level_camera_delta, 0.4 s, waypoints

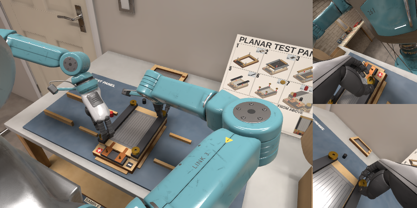R 20 547 563, -1 100 0, 43 0 90, 15, tips 11 32 123, 26 60 125, 5 63 125. L -171 530 459, 0 100 0, -67 0 74, 31, tips 15 -24 124, 24 -70 125, 7 -70 125. Base. Camera 614, 0 67 74, 100 0 0

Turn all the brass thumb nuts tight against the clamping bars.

R504499500499501499501t500499500i500501500m501501500 L500500500500500500501t500500500i500500499m500500500 B500500500
